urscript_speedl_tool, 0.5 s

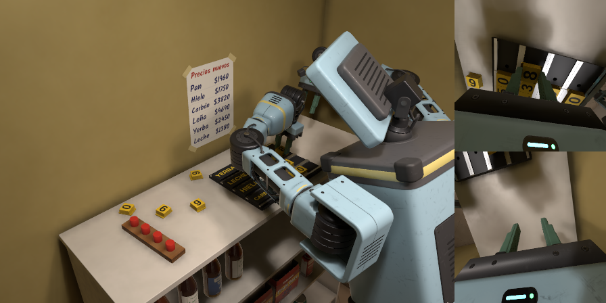R 309 653 1399, -25 94 -24, -69 0 73, 44. L 192 720 1206, -9 99 10, 68 13 -72, 33. Base. Camera 766, -1 52 85, 100 1 0

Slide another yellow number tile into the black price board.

speedl(in_tool([0.000, 0.000, 0.000, 0.00, 0.00, 0.00]), a=5) # right
rq_move(154) # right
speedl(in_tool([-0.002, 0.005, 0.020, -0.17, 0.00, 0.00]), a=5) # left
rq_move(198) # left
set_base([0.000, 0.000, 0.000])
